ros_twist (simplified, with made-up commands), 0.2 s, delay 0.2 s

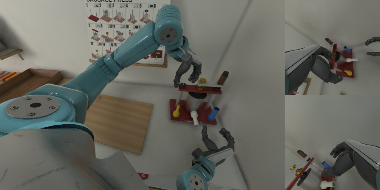R 475 46 151, 82 58 -6, 58 -82 -1, 50, tips 15 14 124, 21 79 125, 4 79 125. L 474 216 294, 1 0 -100, -97 25 -1, 62, tips 15 -8 124, 24 -85 125, 6 -85 126. Base. Head 47 42. Camera 109 62 553, 50 54 -67, 74 -68 0

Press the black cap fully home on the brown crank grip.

right_twist: {linear: {x: 0.000, y: 0.000, z: 0.000}, angular: {x: 0.00, y: 0.00, z: 0.00}}
right_gripper: {position: 0.050}
right_thumb: {thumb_x: 0.000, thumb_y: 0.000, thumb_z: 0.000}
right_index: {index_x: 0.000, index_y: 0.000, index_z: 0.000}
right_middle: {middle_x: 0.000, middle_y: 0.000, middle_z: 0.000}
left_twist: {linear: {x: 0.000, y: 0.000, z: 0.000}, angular: {x: 0.00, y: 0.00, z: 0.00}}
left_gripper: {position: 0.062}
left_thumb: {thumb_x: 0.000, thumb_y: 0.000, thumb_z: 0.000}
left_index: {index_x: 0.000, index_y: 0.000, index_z: 0.000}
left_middle: {middle_x: 0.000, middle_y: 0.000, middle_z: 0.000}
cmd_vel: {linear: {x: 0.000, y: 0.000}, angular: {z: 0.00}}
head: {pan: 0.00, tilt: 0.00}
